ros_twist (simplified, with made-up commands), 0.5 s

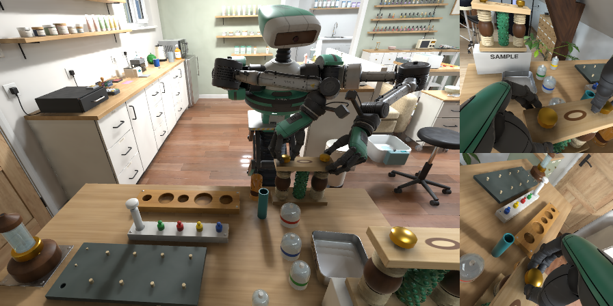R 534 -52 170, 1 0 -100, 16 -99 0, 21, tips 15 28 124, 24 62 125, 5 65 125, -10 42 56, -22 42 51. L 534 75 152, -1 -71 -71, -100 1 0, 52, tips 15 -12 125, 24 -80 125, 6 -80 126, -10 -43 56, -22 -42 51. Base. Camera 1111 -194 530, -86 -4 -51, -3 100 -2

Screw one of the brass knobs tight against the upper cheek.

right_twist: {linear: {x: -0.001, y: 0.001, z: 0.001}, angular: {x: -0.01, y: 0.00, z: 0.04}}
right_gripper: {position: 0.025}
right_thumb: {thumb_x: -0.005, thumb_y: -0.053, thumb_z: 0.016}
right_index: {index_x: 0.005, index_y: 0.029, index_z: 0.008}
right_middle: {middle_x: 0.000, middle_y: 0.029, middle_z: 0.010}
right_ring: {ring_x: 0.000, ring_y: 0.000, ring_z: 0.000}
right_little: {little_x: 0.000, little_y: 0.000, little_z: 0.000}
left_twist: {linear: {x: 0.000, y: 0.000, z: 0.000}, angular: {x: 0.00, y: 0.00, z: 0.00}}
left_gripper: {position: 0.037}
left_thumb: {thumb_x: 0.003, thumb_y: 0.000, thumb_z: 0.000}
left_index: {index_x: 0.000, index_y: 0.000, index_z: 0.000}
left_middle: {middle_x: 0.000, middle_y: 0.000, middle_z: 0.000}
left_ring: {ring_x: 0.000, ring_y: 0.000, ring_z: 0.000}
left_little: {little_x: 0.000, little_y: 0.000, little_z: 0.000}
cmd_vel: {linear: {x: 0.000, y: 0.000}, angular: {z: 0.000}}
